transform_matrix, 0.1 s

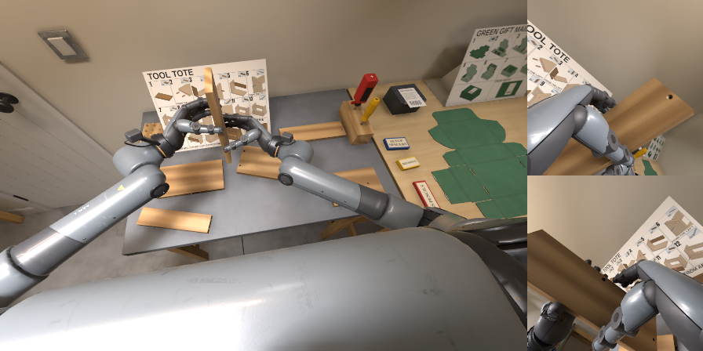R 507 37 241, -1 100 0, 100 1 0, 96, tips 17 -11 122, 28 100 125, 6 105 125, -18 105 121. L 504 53 311, 1 -100 -1, -100 -1 2, 75, tips 16 -1 125, 28 -92 125, 6 -93 125, -17 -94 121. Base. Head -9 62. Camera 114 -10 699, 46 -7 -89, -16 -99 0
right matrix: -0.002 1.000 -0.005 0.507 0.001 0.005 1.000 0.037 1.000 0.002 -0.001 0.241; gripper: 0.096; thumb: 0.017 -0.011 0.122; index: 0.028 0.100 0.125; middle: 0.006 0.105 0.125; ring: -0.018 0.105 0.121
left matrix: 0.020 -1.000 0.010 0.504 -0.012 -0.011 -1.000 0.053 1.000 0.019 -0.012 0.311; gripper: 0.075; thumb: 0.016 -0.001 0.125; index: 0.028 -0.092 0.125; middle: 0.006 -0.093 0.125; ring: -0.017 -0.094 0.121
base: 0.000 0.000 0.000
head: -0.159 1.089

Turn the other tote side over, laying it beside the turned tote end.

right matrix: -0.002 1.000 -0.005 0.507 0.001 0.005 1.000 0.017 1.000 0.002 -0.001 0.242; thumb: 0.017 -0.011 0.123; index: 0.029 0.104 0.124; ring: -0.017 0.105 0.121
left matrix: 0.019 -1.000 0.011 0.503 -0.012 -0.011 -1.000 0.053 1.000 0.019 -0.012 0.312; gripper: 0.060; thumb: 0.020 -0.033 0.125; index: 0.026 -0.070 0.125; middle: 0.006 -0.083 0.124; ring: -0.017 -0.087 0.121
